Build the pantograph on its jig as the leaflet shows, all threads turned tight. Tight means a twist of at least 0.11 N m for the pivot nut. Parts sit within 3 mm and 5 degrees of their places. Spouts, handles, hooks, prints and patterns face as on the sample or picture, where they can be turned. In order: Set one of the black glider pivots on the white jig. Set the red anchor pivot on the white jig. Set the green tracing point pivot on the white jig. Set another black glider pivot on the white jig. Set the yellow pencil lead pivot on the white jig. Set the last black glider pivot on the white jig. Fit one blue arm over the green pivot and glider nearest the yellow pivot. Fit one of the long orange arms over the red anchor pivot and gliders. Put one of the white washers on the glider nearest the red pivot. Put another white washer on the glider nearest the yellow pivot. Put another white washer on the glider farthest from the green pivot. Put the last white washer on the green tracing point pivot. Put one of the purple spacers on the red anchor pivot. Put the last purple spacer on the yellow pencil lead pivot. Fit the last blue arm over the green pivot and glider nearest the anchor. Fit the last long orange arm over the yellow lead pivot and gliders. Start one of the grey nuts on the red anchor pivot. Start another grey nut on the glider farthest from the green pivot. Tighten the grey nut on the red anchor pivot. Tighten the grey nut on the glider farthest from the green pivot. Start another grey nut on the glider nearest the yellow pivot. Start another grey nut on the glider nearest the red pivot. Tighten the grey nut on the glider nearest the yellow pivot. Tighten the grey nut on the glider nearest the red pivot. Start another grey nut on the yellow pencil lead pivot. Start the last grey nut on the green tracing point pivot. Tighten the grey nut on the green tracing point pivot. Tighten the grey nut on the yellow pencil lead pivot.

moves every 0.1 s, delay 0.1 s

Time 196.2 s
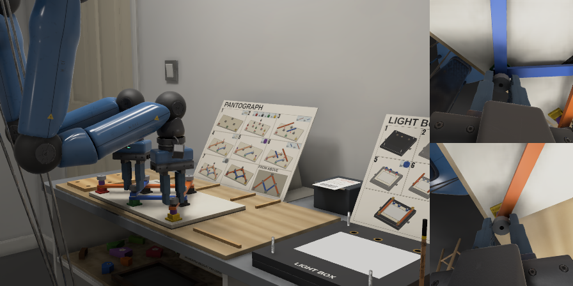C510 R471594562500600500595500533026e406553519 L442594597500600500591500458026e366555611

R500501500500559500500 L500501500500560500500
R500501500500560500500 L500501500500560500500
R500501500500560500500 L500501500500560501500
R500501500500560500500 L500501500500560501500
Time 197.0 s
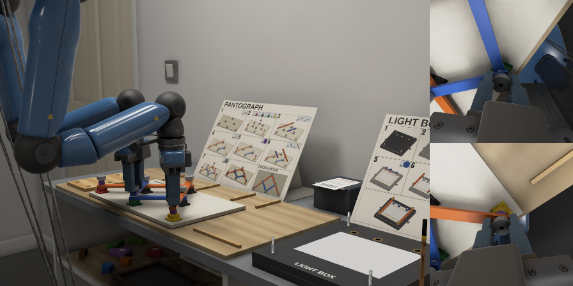C510 R471594562501600500511500401026e406553519 L442594597500600500439500421026e366555611

R500501500500559500500 L500501500500560500500
R500501500500560500500 L500501500500560500500
R500501500500560500500 L500501500500560500500
R500501500500560500500 L500501500500560500500
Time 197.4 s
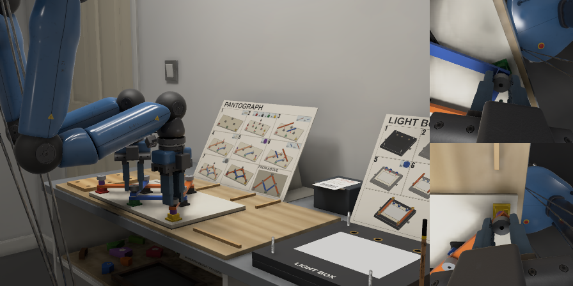C510 R471594562500600500429500430026e406553519 L442594597500600500400500498026e366555611

R500501500500560500500 L500501500500560500500
R500501500501559500500 L500500500500560500500
R500501500501559500500 L500500501500560500500
R500501500500560500500 L500500501500559500500
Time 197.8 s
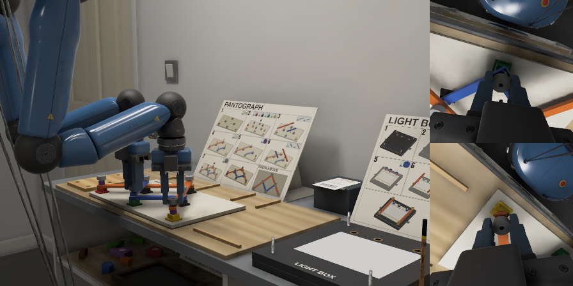C510 R471594562500600500401500511026e406553519 L442594597500600500437500577026e366555611

R500501500500556500510 L500500500500555500510
R500501500500536500509 L500500500500536500500
R500501500500514500500 L500500500500514500500
hold
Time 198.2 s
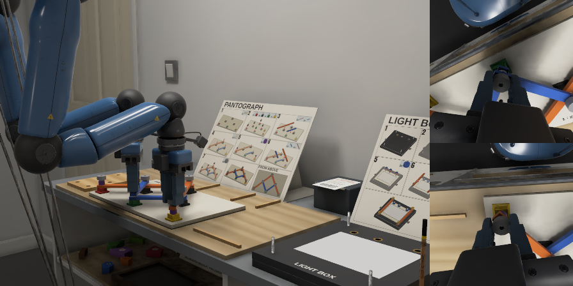C510 R471594562500600500428500569026e406553519 L442594597500600500497500600026e366555611

hold
R500500500500500500500
L500500500
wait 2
R500500500500477500500 L500500500500477500500
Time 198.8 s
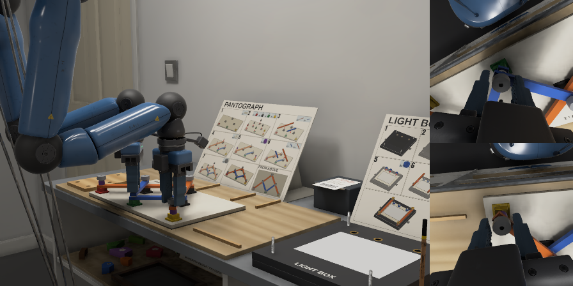C510 R471594562500600500429500570035e406553519 L442594597500600500497500600036e366555611

R500500500500453500500 L500500500500453500500
R500500500500445500500 L501500500500445500500
R500499500500445500500 L501500500500445500500
R500499500500445500500 L500500500500444500500
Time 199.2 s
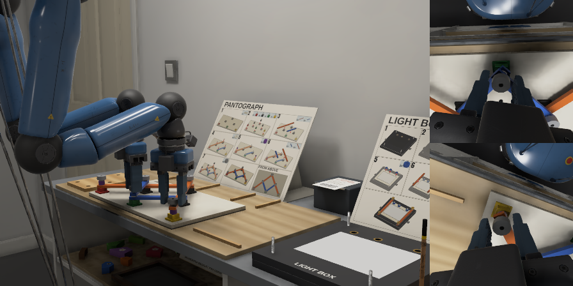C510 R471594562500600500402500522035e406553519 L442594597500600500445500584036e366555611

R500500500500444500500 L500500500500444500500
R500500500500444500500 L500499500500445500500
R499500500500444500500 L500499500500445500500
R499500500500445500500 L500500500500444500500
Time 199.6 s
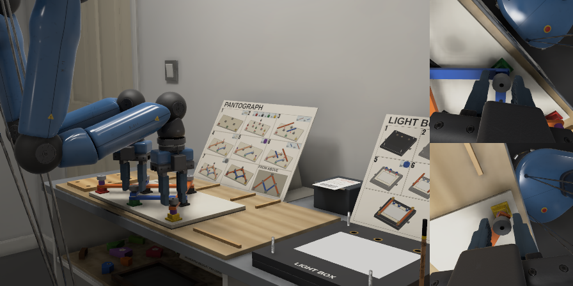C510 R471594562500600500419500442035e406553519 L442594597500600500401500515036e366555611

R500500500500445500500 L500500500500444500500
R500499500500444500500 L500500500500444500500
R500499500500444500500 L500500500500445500500
R500500500500444500500 L499500500500445500500
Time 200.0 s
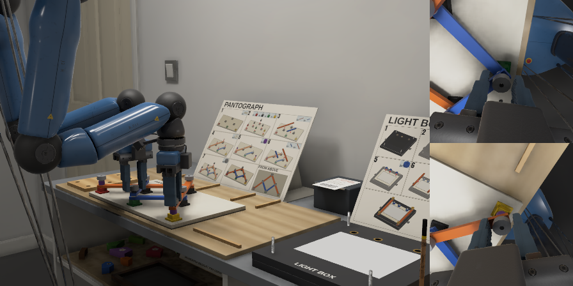C510 R471594562500600500489500401035e406553519 L442594597500600500423500436036e366555611

R500500500500445500500 L499500500500444500500
R500500500499445500500 L500500500500444500500
R500500500499444500500 L500500500500445500500
R500500500500444500500 L500500500500445500500
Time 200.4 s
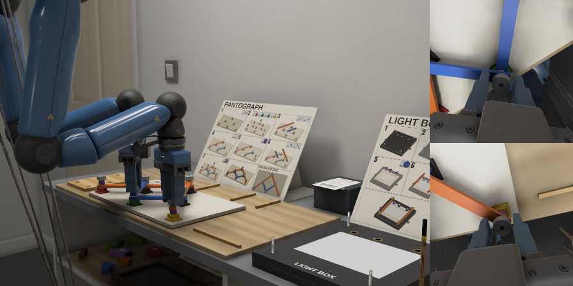C510 R471594562500600500567500426035e406553519 L442594597500600500497500400036e366555611

R500499500500444500500 L500499500500444500500
R500499499500445500500 L500499500500444500500
R500500500500445500500 L500500500500444500500
R500500500500444500500 L500500500500445500500
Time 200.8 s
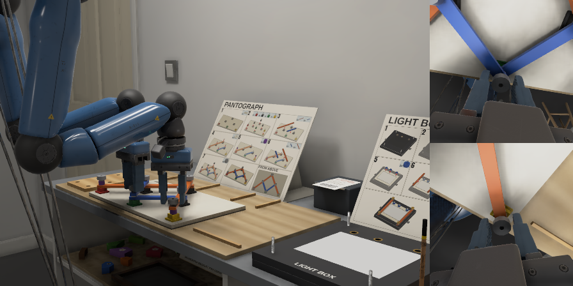C510 R471594562500600500600500501035e406553519 L442594597500600500572500431036e366555611

R500500500500444500500 L500500500500444500500
R500499500500445500500 L500500500500444500500
R500499500500445500500 L500500500500445500500
R500500500500444500500 L500499500500445500500
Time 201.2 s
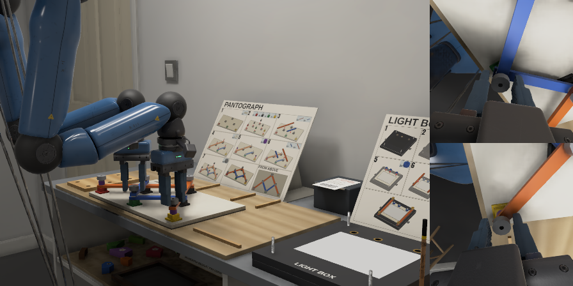C510 R471594562500600500566500575035e406553519 L442594597500600500600500508036e366555611

R500500500500448500465 L500500500500448499464
R500500500500467500500 L500500500500466499500
R500500500500487500500 L499500500500487500500
hold
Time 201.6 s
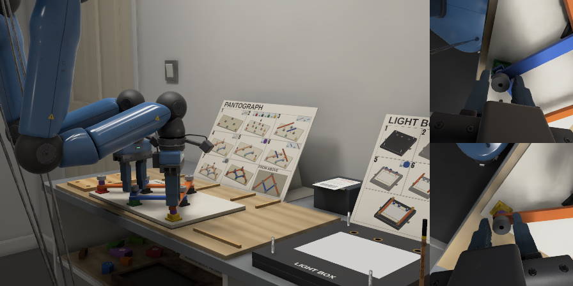C510 R471594562500600500502500600035e406553519 L442594597500600500571500571031e366555611

hold
R500499500500500500500 L500500500500500500500
hold
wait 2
R499500500500523500500 L500500500500523500500
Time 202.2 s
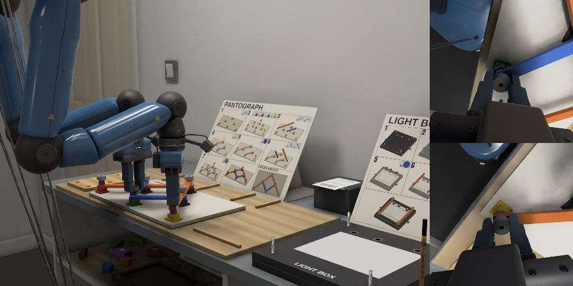C510 R471594562500600500499500600026e406553519 L442594597500600500569500572026e366555611

R499500500500547500500 L500500500500547500500
R500500500500555500500 L500500500500555500500
R500500500500555500500 L500500500500556500500
R500500500500556500500 L500500501500556500500
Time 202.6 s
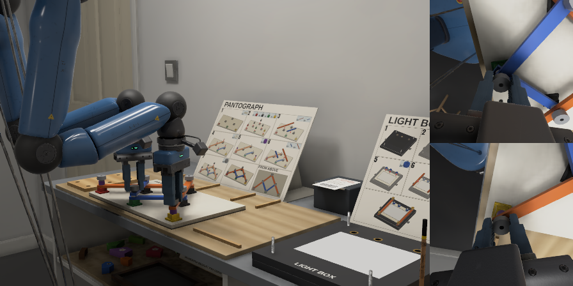C510 R471594562500600500552500585026e406553519 L442594597500600500597500525026e366555611

R500500500500556500500 L500500501500555500500
R500500500500555500500 L500500501501555500500
R500500500500556500500 L500500501501556500500
R500500501500556500500 L500500501501556500500
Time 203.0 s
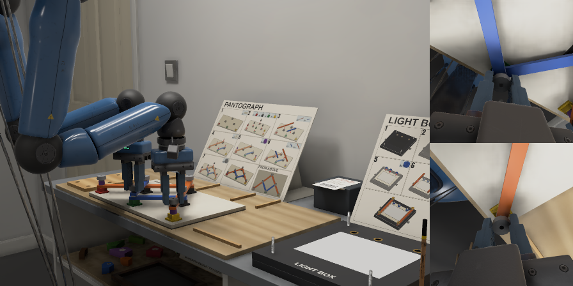C510 R471594562500600500598500518026e406553519 L442594597500600499583499445026e366555611

R500500501500556500500 L500500501501556500500
R500500500500555500500 L500500501501555500500
R500500500500555500500 L500500501500555500500
R500500501500556500500 L500500501500556500500
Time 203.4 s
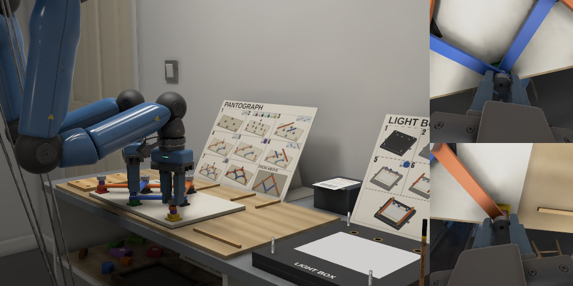C510 R471594562500600500579500439026e406553519 L442594597500600500514500401026e366555611

R500500501500556500500 L501500501501556500500
R500500500500556500500 L501500500501556500500
R500500500501556500500 L501500500500556499500
R500500500500556500500 L501500500500556499500
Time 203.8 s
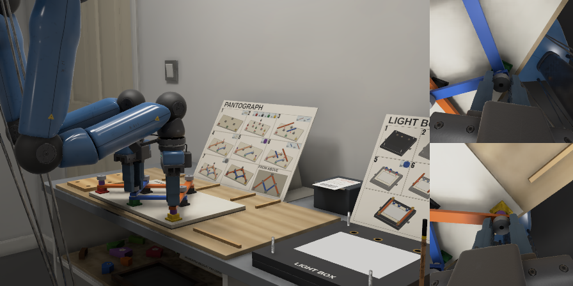C510 R471594562500600500506500400026e406553519 L442595597499600500435499424026e366555611

R500500500500556500500 L500500500500556499500
R500500500500555500500 L500500500500555499500
R500500500500555500500 L500500500500555500500
R500500500500556500500 L501500500500556500500
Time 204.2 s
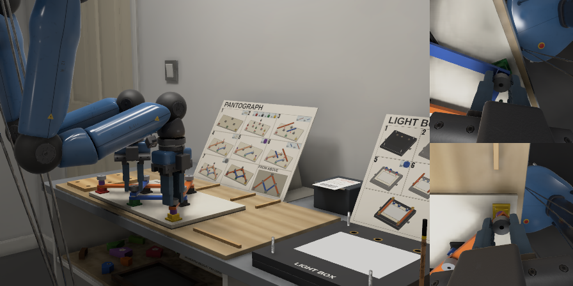C510 R471594562500600500430500429026e406553519 L442595597500600500400500497026e366555611

R500500500500556500500 L500500500500556500500
R500500500500556500500 L500500500500556499500
R500500500500555500500 L500500500500556499500
R500500500500556500500 L500500500500556500500
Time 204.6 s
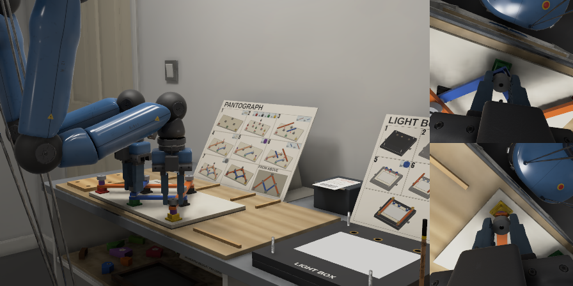C510 R471594562500600500400500505026e406553519 L442595597500600500432500573026e366555611

R500500500500552500510 L500500500500552500510
R500500500500533500509 L500500500500533500500
R500500500500513500500 L500500500500513500500
hold
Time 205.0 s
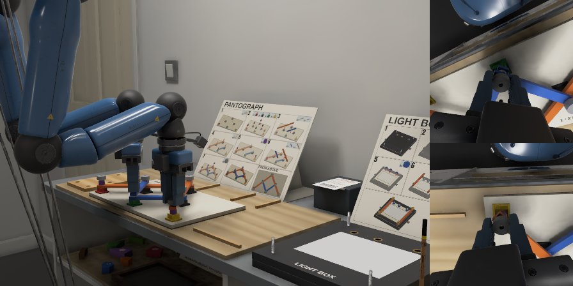C510 R471594562500600500427500568026e406553519 L442595597500600500495500600034e366555611

hold
hold
hold
hold
R500500500500477500500 L500500500500477500500
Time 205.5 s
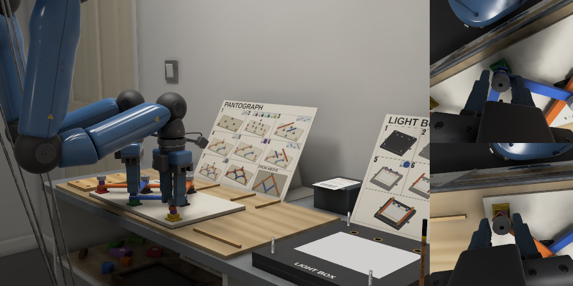C510 R471594562500600500429500570035e406553519 L442595597500600500498500600036e366555611

R500500500500453500500 L500500500500453500500
R500499500500445500500 L500500500500445500500
R500499500500445499500 L500500500500445500500
R500500500500445499500 L500499500500444500500
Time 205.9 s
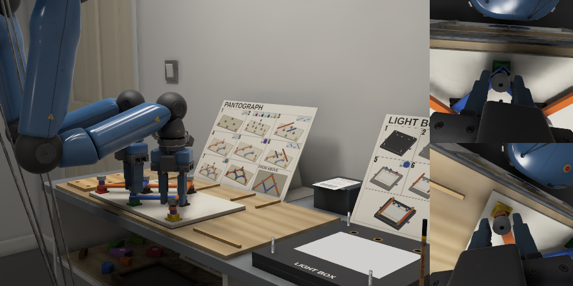C510 R471594562500600500401500512035e406553519 L442595597500600500437500578036e366555611

R499500500500444500500 L500499500500444500500
R500500500500444500500 L500500500500444500500
R500500500500445500500 L500500500500444500500
R500500500499445500500 L500500500500445500500
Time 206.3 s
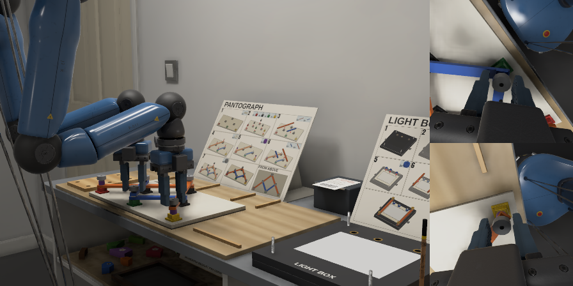C510 R471594562500600500425500434035e406553519 L442595597500600500400500504036e366555611

R500500500499444500500 L500500500500445500500
R500499500500444500500 L500500500500444500500
R500499500500445500500 L500500500500444500500
R500500500500444500500 L499500500500445500500
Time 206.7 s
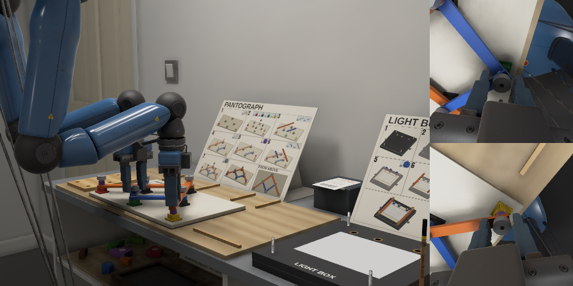C510 R471594562500600500500500400035e406553519 L442595597500600500431500428036e366555611

R500500500500444500500 L499499500500445500500
R500500500500444500500 L500499500500444500500
R500500500500445500500 L500500500500444500500
R500500500500445500500 L500500500500444500500
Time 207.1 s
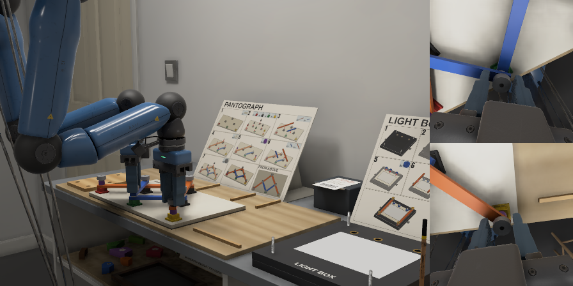C510 R471594562500600500575500433035e406553519 L442595597500600500507500400036e366555611

R500500500499444500500 L500500500500445500500
R499500500499444500500 L500500499500445500500
R499499500500445500500 L500500500500444500500
R500499500500445500500 L500499500500444500500
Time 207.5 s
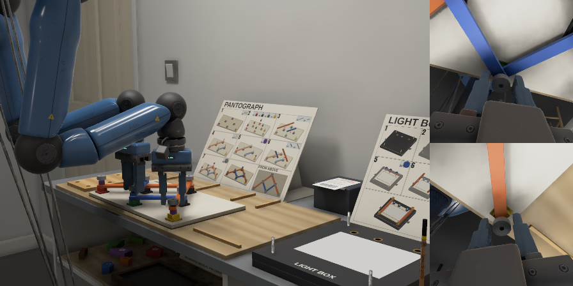C510 R471594562500600500599500511035e406553519 L442595597500600500579500439036e366555611

R500500500500444500500 L500499500500445500500
R500500500500444500500 L500500500500445500500
R500500499500445500500 L500500500500444500500
R500500499500445500500 L500500500500444500500
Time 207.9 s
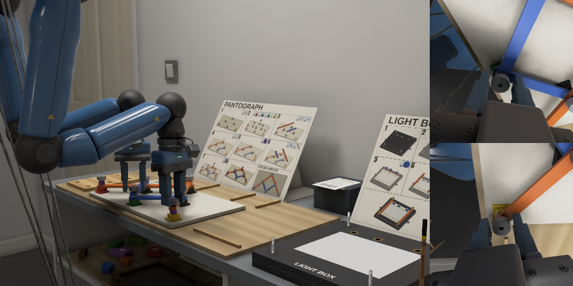C510 R471594562500600500558500582035e406553519 L442595597500600500598500519036e366555611

R500500500500448500465 L500500500500448500464
R500499500500466500500 L500500500500467500500
R500499500500487500500 L500500500500487500500
hold
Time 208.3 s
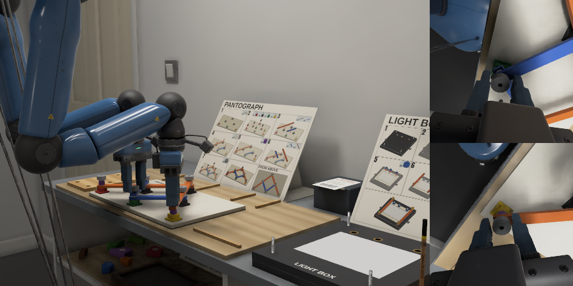C510 R471594562500600500500500600027e406553519 L442595597500600500570500572027e366555611

hold
hold
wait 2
R500500500500523500500 L500500500500523500500
R500500500500546500500 L500500500500547500500
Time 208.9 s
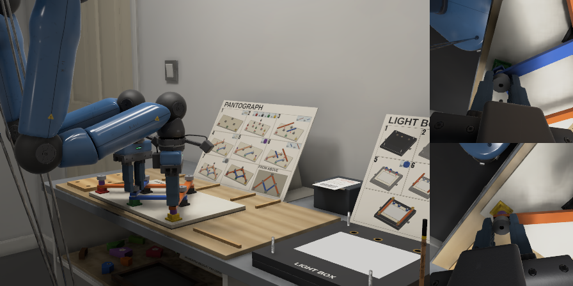C510 R471594562500600500504500600026e406553519 L442595597500600500572500569026e366555611

R500500500500555500500 L500500500500555500500
R500500500500556500500 L500500500500556500500
R500500500500556500500 L500500500500556500500
R500500500500555500500 L500500500500555500500
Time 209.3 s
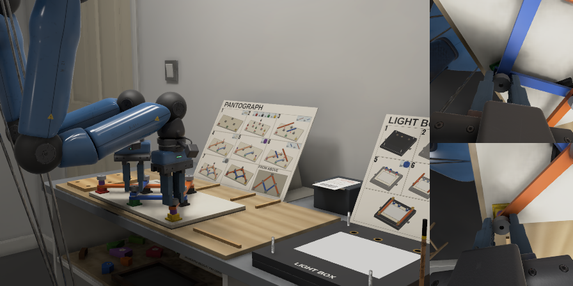C510 R471594562500600500576500565026e406553519 L442595597500600500600500494026e366555611

R500500500500555500500 L500500500500555500500
R500500500500556500500 L500500500500556500500
R500500500500556500500 L500500501500556500500
R500500500500556500500 L500500501500556500500
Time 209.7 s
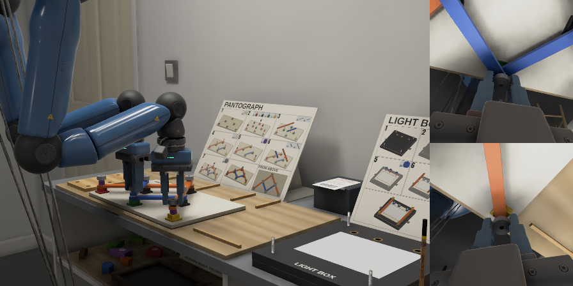C510 R471594562500600500599500486026e406553519 L442595597500600500562500421026e366555611

R500500500500556500500 L500500501501556500500
R500500500500555500500 L500500501501555499500
R500500500500555500500 L500500500500555499500
R500500500500556500500 L500500500500556500500
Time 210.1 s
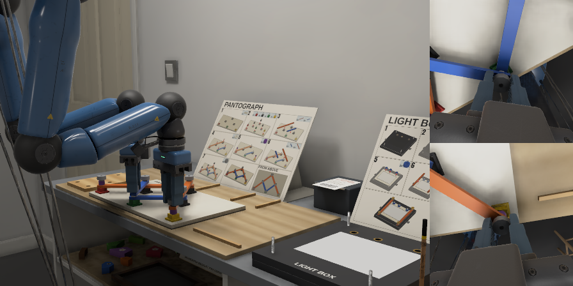C510 R471594562500600500556500417026e406553519 L442595597500600500483500402026e366555611

R500500500500556500500 L501500500501556500500
R500500500500555500500 L501500500501555500500
R500500500500555500500 L501500500500555500500
R500501500500556500500 L501500500500556499500
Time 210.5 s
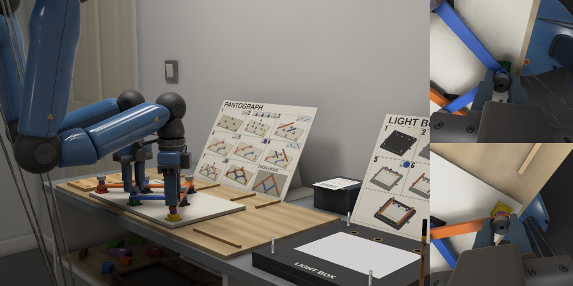C510 R471594562500600500476500403026e406553519 L442595597499600500415500447026e366555611

R500501500500556500500 L500500500500556499500
R500501500500556500500 L500500500500556500500
R500501500500556500500 L500500500500556500500
R500501500500556500500 L500500500500556500500
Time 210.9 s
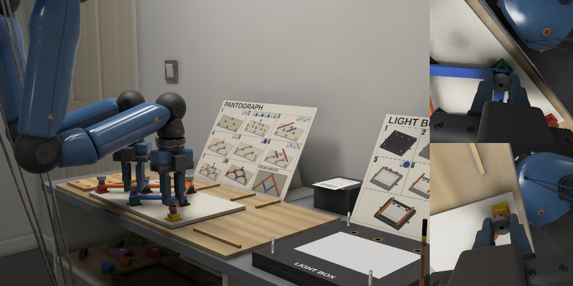C510 R471594562500600500411500454026e406553519 L442595597500600500404500529026e366555611

R500501500500555500500 L500500500500555500500
R500501500500555500500 L500500500500556500500
R500501500500556500500 L500500500499556500500
R500501500500553500510 L501500500499552500510
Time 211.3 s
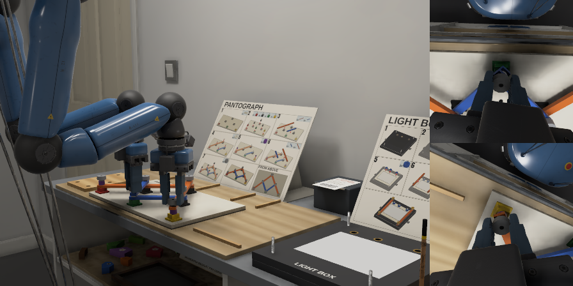C510 R471594562500600500403500525026e406553519 L442595597500600501448499586026e366555611

R500501500500534500509 L500500500500533500500
R500501500500513500500 L500500500500513500500
R500500500
hold
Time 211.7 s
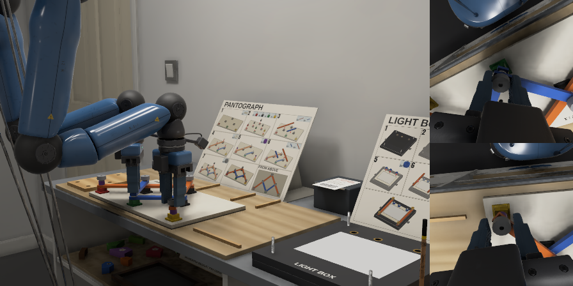C510 R471595562500600500429500570036e406553519 L442595597500600500498500600035e366555611

hold
hold
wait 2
R500500500500476500500 L500500500500476500500
R500500500500452500500 L500500500500452500500
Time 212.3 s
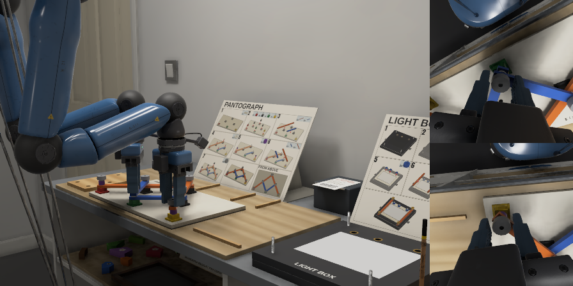C510 R471595562500600500426500567035e406553519 L442595597500600500493500600036e366555611

R500500500500443500500 L500500500500443500500
R500499500500443500500 L500499500500443500500
R500499500500443500500 L500499500500443500500
R500500500500442500500 L500500500500443500500
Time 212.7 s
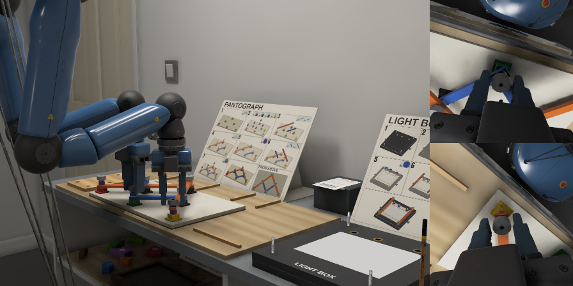C510 R471595562500600500401500488035e406553519 L442595597500600500420500561036e366555611

R500500500500442500500 L500500500500443500500
R500500500500443500500 L500500500500442500500
R500500500500443500500 L500499500500442500500
R499500500500442500500 L500499500500442500500
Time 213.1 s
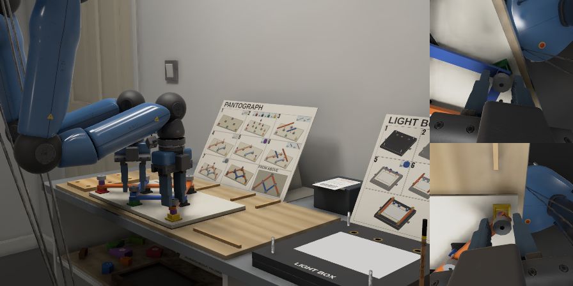C510 R471595562500600500445500417035e406553519 L442595597500600500402500478036e366555611

R499499500500442500500 L500500500500443500500
R500499500499443500500 L500500500500443500500
R500500500499443500500 L500500500500443500500
R500500500500443500500 L500500500500442500500
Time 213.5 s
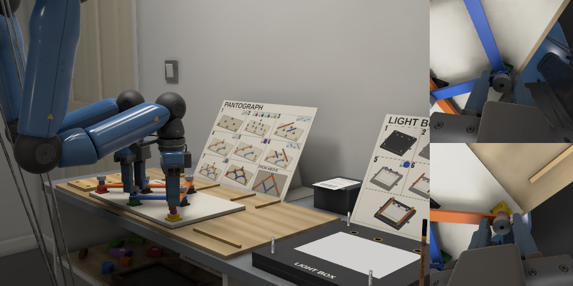C510 R471594562500600500528500404035e406553519 L442595597500600500454500411036e365555611

R500500500500443500500 L500500500500443500500
R500500500500442500500 L500499499500443500500
R500500500500442500500 L500499499500442500500
R500499500500447500465 L500500500500446500465
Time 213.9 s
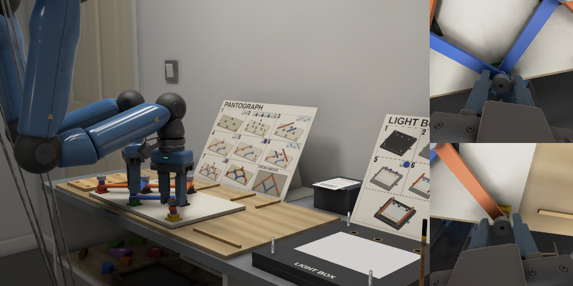C510 R471595562500600500592500460035e406553519 L442595597500600500538500407036e366555611

R500499500500466500500 L500500500500466500500
R500500500500487500500 L500499500500487500500
R500500500500497500500
L500500500
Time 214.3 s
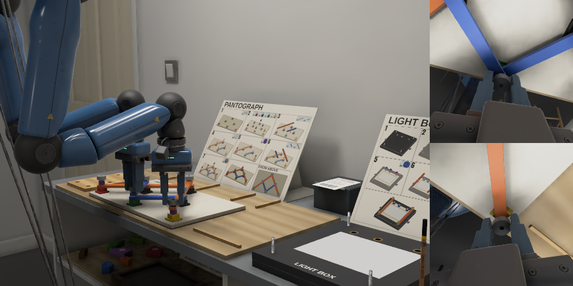C510 R471594562500600500600500501026e406553519 L442595597500600500572500431026e366555611

hold
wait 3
R500500500500523500500 L500500500500522500500
R500500500500546500500 L500500500500545500500
R500500500500554500500 L500500500500553500500
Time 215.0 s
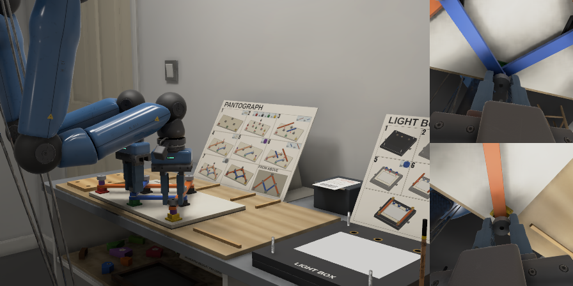C510 R471595562500600500599500487026e406553519 L442595597500600500563500422025e366555611

R500500500500555500500 L500500500500554500500
R500500500500555500500 L500500500500554500500
R500500500500555500500 L500500501500553500500
R499500500500555500500 L500500501500554500500
